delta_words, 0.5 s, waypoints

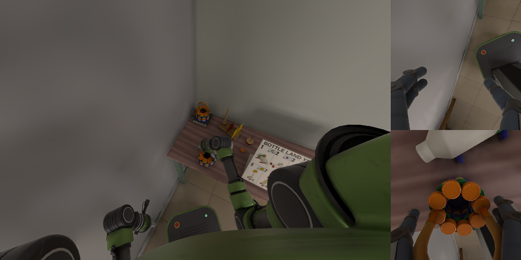R 70 858 383, 0 100 1, 85 0 -53, 126, tips 0 -74 146, 12 74 147, -12 73 147. L -257 823 28, -27 96 10, 92 29 -25, 100, tips 0 59 145, 12 -58 147, -12 -58 146. Base. Camera 1783, 0 83 55, 100 0 0

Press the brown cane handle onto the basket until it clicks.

R up 70 tipaway 0t500501501i500499500m500499500 L right 0 tipaway 0 open 1t500500500i500500499m500500500 B500501500
